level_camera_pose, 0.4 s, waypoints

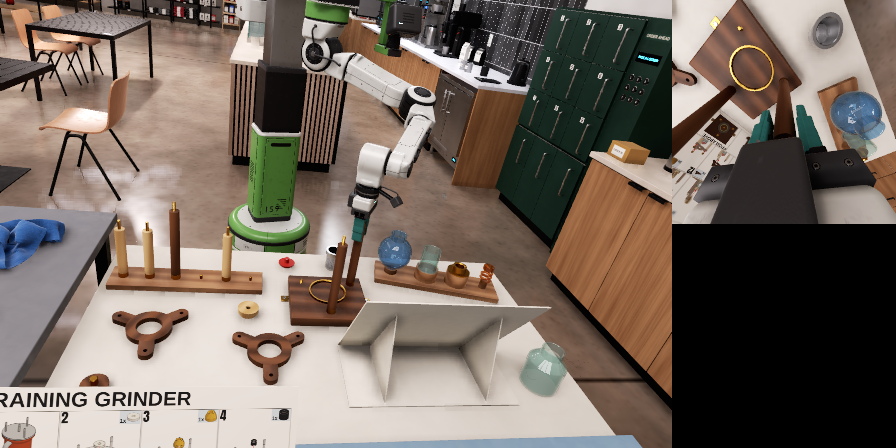R 157 609 1116, 0 100 0, 34 0 94, 35. Base. Camera 818, 7 47 88, 99 -15 0
R539652529500600500534500594035 B500500500

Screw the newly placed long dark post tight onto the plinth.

R539652529500600500448500585035
